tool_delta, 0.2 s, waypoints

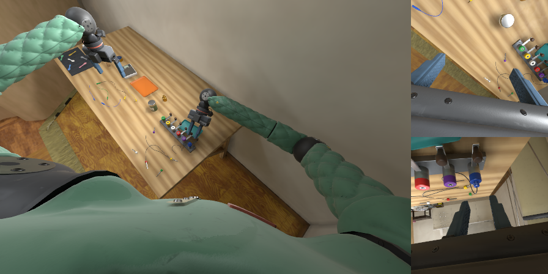R -67 704 424, -40 65 -65, 85 0 -52, 34. L -449 486 639, 0 100 0, 97 0 -23, 110. Camera 811, 0 86 50, 100 0 0

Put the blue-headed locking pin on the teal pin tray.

R502497505501499500500 L500500500
